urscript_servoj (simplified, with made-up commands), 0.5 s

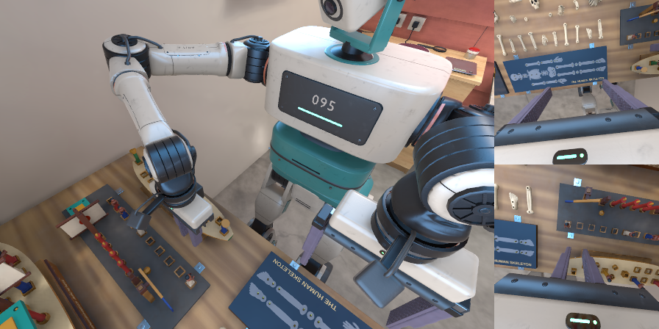R joints 99 33 -102 105 -84 83 71, 433 -122 127, 0 -2 -100, 0 -100 2, 29. L joints 106 48 -82 117 -71 103 -108, 370 190 266, 0 0 -100, 0 -100 0, 128. Torso joints 331. Base. Camera 560 134 644, -55 -42 -72, -63 78 3
right: servoj([1.7344, 0.5698, -1.7755, 1.8302, -1.4694, 1.4426, 1.2417])
right: rq_move(198)
left: servoj([1.8563, 0.8442, -1.4287, 2.0432, -1.2332, 1.7947, -1.8896])
left: rq_move(0)
set_torso([0.331])
set_base([0.000, 0.000, 0.0000])

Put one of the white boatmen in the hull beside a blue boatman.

right: servoj([1.6095, 0.3866, -1.7969, 1.5151, -1.5261, 1.3622, 1.1236])
left: servoj([1.8563, 0.8451, -1.4282, 2.0435, -1.2326, 1.7944, -1.8900])
set_base([0.000, 0.000, -0.0003])
